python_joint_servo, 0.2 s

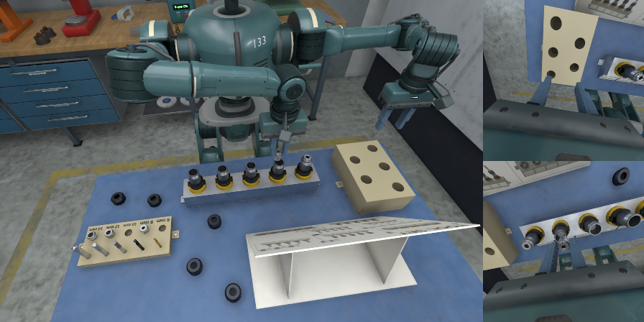R joints 110 0 -99 100 -71 78 -83, 328 84 200, 0 -1 -100, -1 -100 1, 23. L joints 101 91 -84 123 100 -105 29, 316 398 237, 0 0 -100, -8 -100 0, 46. Torso joints 424. Base. Camera 760 -64 690, -64 6 -77, 13 99 -3
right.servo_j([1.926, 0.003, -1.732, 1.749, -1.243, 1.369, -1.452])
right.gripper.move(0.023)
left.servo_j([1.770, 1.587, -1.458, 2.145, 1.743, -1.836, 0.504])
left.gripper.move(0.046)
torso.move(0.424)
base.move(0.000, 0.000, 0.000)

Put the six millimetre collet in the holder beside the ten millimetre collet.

right.servo_j([1.911, -0.023, -1.740, 1.736, -1.259, 1.354, -1.440])
right.gripper.move(0.012)
